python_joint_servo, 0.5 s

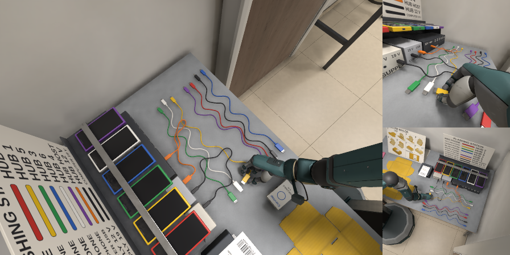R joints -38 74 106 -48 47, 465 359 14, -1 55 -84, 100 4 1, 5, tips 17 33 124, 16 61 125, 7 45 65. Torso joints 815. Base. Camera 524 511 719, 27 -16 -95, -63 -78 -5
arm.servo_j([-0.661, 1.298, 1.843, -0.842, 0.822])
arm.gripper.move(0.005)
arm.move_thumb(0.017, 0.033, 0.124)
arm.move_index(0.016, 0.061, 0.125)
arm.move_middle(0.007, 0.045, 0.065)
torso.move(0.815)
base.move(0.000, 0.000, 0.000)

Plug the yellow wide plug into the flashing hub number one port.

arm.servo_j([-0.635, 1.532, 1.772, -1.326, 1.232])
arm.gripper.move(0.000)
arm.move_thumb(0.016, 0.037, 0.123)
arm.move_index(0.015, 0.057, 0.124)
